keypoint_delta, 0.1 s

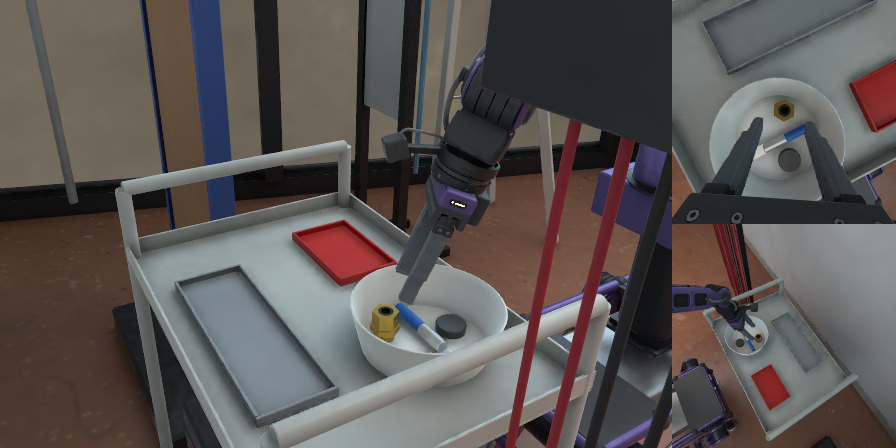R 88 395 612, -34 94 2, 4 -1 100, 50. Camera 1273, 0 47 88, 100 -1 0

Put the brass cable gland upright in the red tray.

R497507501501499498499501498
